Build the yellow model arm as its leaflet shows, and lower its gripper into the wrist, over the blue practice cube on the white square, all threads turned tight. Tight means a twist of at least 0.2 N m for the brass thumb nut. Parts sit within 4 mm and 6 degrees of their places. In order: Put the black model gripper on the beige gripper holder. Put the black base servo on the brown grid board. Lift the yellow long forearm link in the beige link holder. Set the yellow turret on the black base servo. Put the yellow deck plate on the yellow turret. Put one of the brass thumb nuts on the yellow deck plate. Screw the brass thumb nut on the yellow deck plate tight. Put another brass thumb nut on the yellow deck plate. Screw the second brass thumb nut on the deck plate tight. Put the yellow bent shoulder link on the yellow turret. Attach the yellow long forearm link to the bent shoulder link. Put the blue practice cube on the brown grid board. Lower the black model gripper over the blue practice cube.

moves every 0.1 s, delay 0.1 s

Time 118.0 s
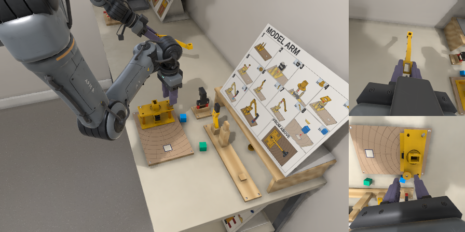C545 R497666440502600502446500584038e460616362 L482655528573567513518500402022e395548548

R504492496503483495500
R505495494502483495500
R506496493502483495500
R507497492502483494500
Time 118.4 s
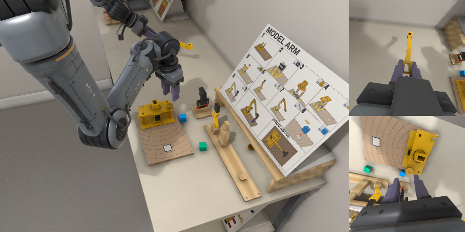C545 R499663438509599506427502568038e458617355 L482655528573567513518500402022e395548548

R507498491501483494500
R507498490501483494500
R508499490501483493500
R508500489500484493500
